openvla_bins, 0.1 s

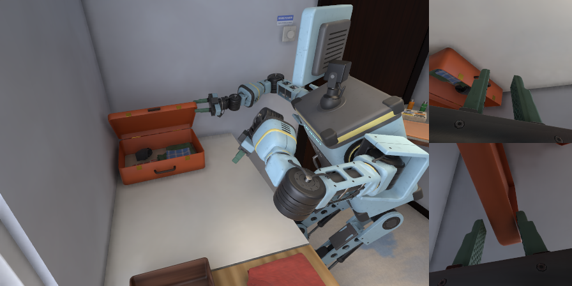R -96 -191 1263, -97 13 -18, 19 91 -36, 42. L 90 56 942, -45 64 63, -42 46 -78, 30. Base. Camera 773, -3 -86 -50

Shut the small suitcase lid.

129 129 126 129 128 128 96 128 128 128 128 128 128 69 128 128 128
